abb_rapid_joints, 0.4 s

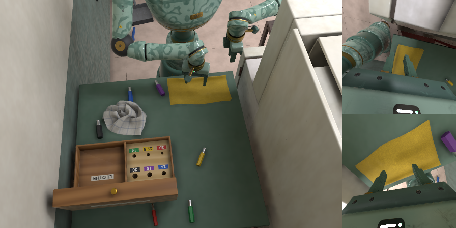R joints 37 25 -68 102 79 -111 -45, 344 -87 937, 0 3 -100, -55 -83 -3, 70. L joints 45 26 -70 113 95 -128 14, 329 89 1010, 0 2 -100, 96 -29 -1, 26. Torso joints 507. Base. Camera 1073 -476 2086, -47 17 -87, 38 93 -2
T_ROB_R: MoveAbsJ [36.5,24.9,-68.0,101.8,78.5,-111.0,-45.0], vmax, fine, tool0;
T_ROB_R: g_MoveTo 70.1;
T_ROB_L: MoveAbsJ [44.6,26.4,-70.3,113.5,95.4,-128.1,14.4], vmax, fine, tool0;
T_ROB_L: g_MoveTo 25.8;
Set_torso [507.2];
Set_base [0.0,0.0,0.0];

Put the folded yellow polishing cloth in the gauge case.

T_ROB_R: MoveAbsJ [39.4,21.4,-70.3,97.5,78.4,-111.8,-56.7], vmax, fine, tool0;
T_ROB_L: MoveAbsJ [45.7,27.4,-70.0,114.8,97.9,-128.2,15.1], vmax, fine, tool0;
Set_base [0.1,0.0,0.0];
